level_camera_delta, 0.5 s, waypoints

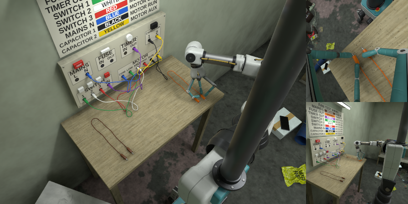R 292 1023 797, 27 88 -38, -78 43 45, 33, tips 0 -23 168, 20 12 167, -20 11 167. Base. Camera 1036, 1 80 60, 100 -1 0

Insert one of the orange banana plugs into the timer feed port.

R504499522507545478500i499500500m500500500 B500500500
